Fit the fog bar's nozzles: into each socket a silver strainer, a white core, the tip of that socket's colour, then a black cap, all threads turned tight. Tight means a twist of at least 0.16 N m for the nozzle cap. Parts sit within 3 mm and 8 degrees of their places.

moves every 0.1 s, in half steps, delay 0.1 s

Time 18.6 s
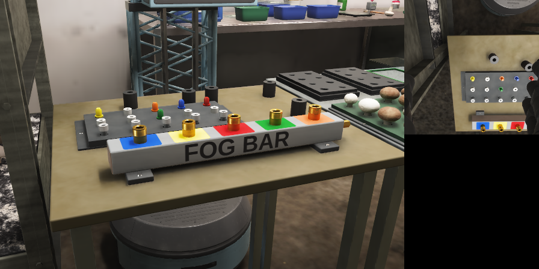C523 R437503469501600500597499526153t500408676i530590678m500590678r470590678e456365560

hold
Ri500503499r500503499
Ri500513494r500513494
Ri500520490r500520490
Ri500528482r500528482
Ri500522485r500522485
Ri500515489r500515489
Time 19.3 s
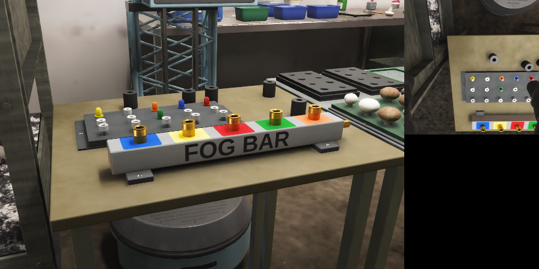C523 R437503469501600500597499526153t500407676i530613666m500590678r470613666e456365560

Ri500508494r500508494
hold
hold
R503502497t500504500m500497500
R508502495t500507500m500493500
R518506485500502500500t500510500m500490500
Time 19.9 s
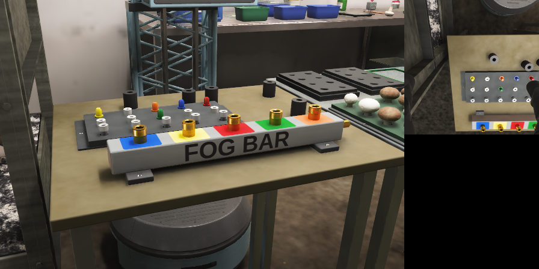C523 R438504468501600500597499526153t500409676i530624658m500588678r470624658e456365560

R530510477500504500500t500511500m500489500
R540518468500506500500t500510499m500490499
R549522460500508500500t500508499m500490499
R553524455500508500500t500507499m500489499
R554526452498510499500t500506500m500489500
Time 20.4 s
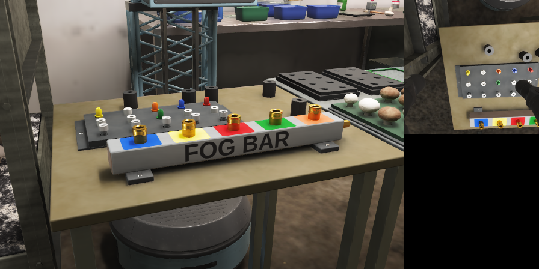C523 R447507461501600501598499521125t500424676i530624658m500571678r470624658e454367554

R552528451498510499500t500507500m500489500
R550530452498512499500t500507500m500489500
R548532451500512500500t500508500m500488500
R546534451500514500500t500509500m500488500
R544536450498514499500t500509500m500488498
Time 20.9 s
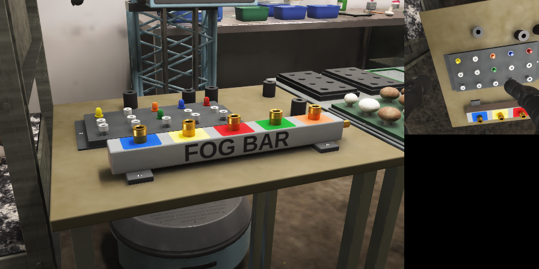C523 R460515449501600501599499511099t500433676i530624658m500555678r470624658e454373541

R540538449498514499500t500509500m500488492
R536542449498512499500t500509500m500488487
R532544448498512499500t500509500m500489485
R527548450497514501500t500509500m500490490
R524552453499514502500t500510497m500490495
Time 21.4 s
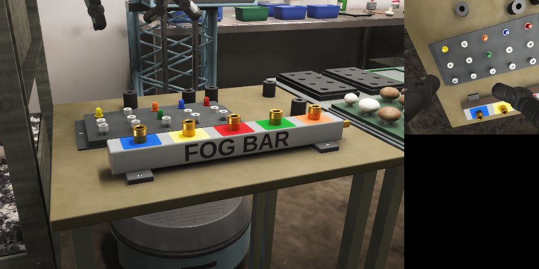C523 R469526436501600500600499499067t500445676i530624658m500535663r470624658e455381525

R519556454500512500500t500511492m500490498
R512560455498512499500t500512487m500494499
R504564461498512499500t500511484m500495499
R502566467498512499500t500510488
R498568471498510499500t500509493m500498500
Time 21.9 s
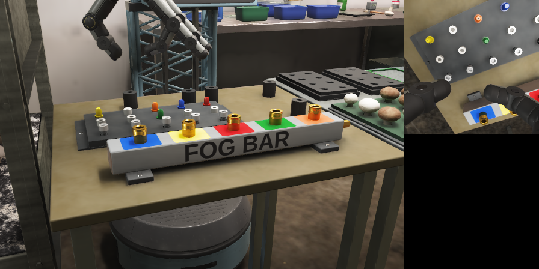C523 R472541425500600501599500487039t500463662i530624658m500525660r470624658e456392510

R496568477497508501500t500507498
R493564485499508502500t500506500
R498558489500506500500t500505501
R498544495498504499500m500498499
R498528499t500504499i500499501m500494497r500499501
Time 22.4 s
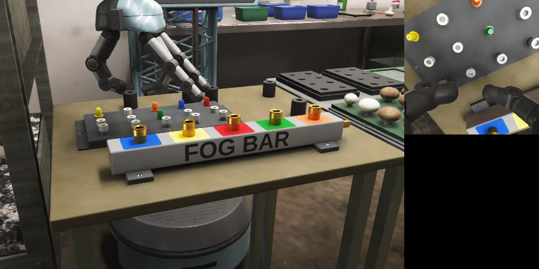C523 R471557420500600501598500481029t500472658i530624658m500524660r470624658e456403499

R500514500t500502500i500501499m500501500r500501499
R500506500500500500500t500502499i500500499m500497499r500500499
R500500500t500500501i500502498m500503502r500502498
Ri500503497r500503497
hold
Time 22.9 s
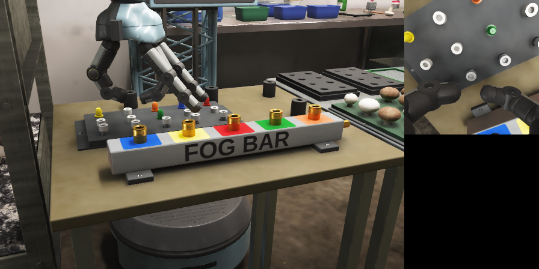C523 R471560420500600500598500480024t500474658i530621660m500521659r470621660e456405497

R500502500t500502500i500503497m500498500r500503497
R500514500m500498499e494510493
R500526500t500503499i500499500m500495498r500499500e494518487
R500536500t500500499i500504497m500500501r500504497e497522484
R501538498t500501499i500503497m500498499r500503497e500522483
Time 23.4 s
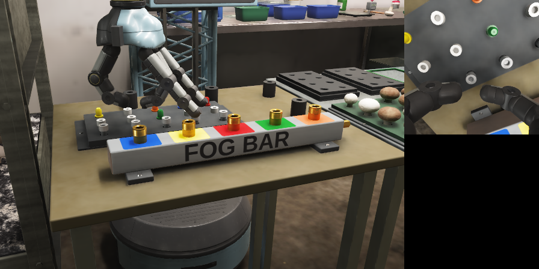C523 R471563420500600500598500480021t500476658i530619662m500520659r470619662e455406496

R502532501t500501500i500506495m500500501r500506494
R500522500m500498499r500504496
R500514500t500502500i500501499m500496499r500501499
Rt500503501i500503497m500498501r500505495
R500502500t500505501m500496501
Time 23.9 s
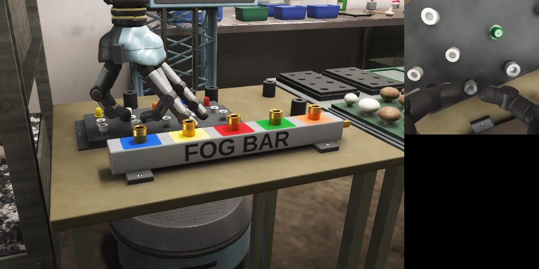C523 R471570420500600500598500480017t500477657i530622659m500518659r470619662e456411493

Rm500496501
Rt500504500i500501499m500495500
Rt500504500m500495500
Rt500500499m500499500
R500494500t500501498i500498502m500497498r500504496
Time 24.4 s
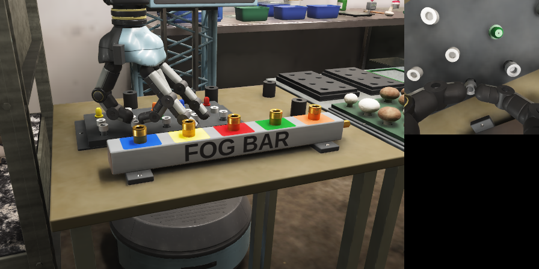C523 R471570420500600500598500480009t500482659i530625657m500514661r470619662e456411492

R500486500t500502497i500493506m500495496r500500499
R506468500m500495497r500497502
R515450501t500504498i500492506r500496503
R539440497i500492506m500495498r500498502
R570440496i500492506
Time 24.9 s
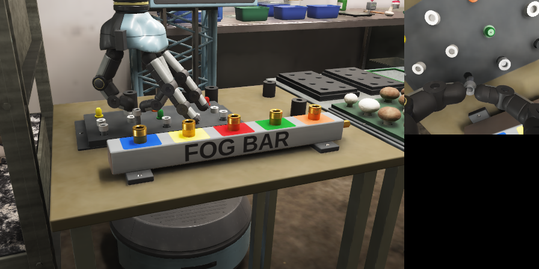C523 R473562420500600500598500480010t500481658i530617663m500514660r470611668e456407495

R596448493i500492505r500501499
R605458492i500492505
R605468492i500493504m500494497r500499501
R608474491500502500500i500492504r500496502
R610478491
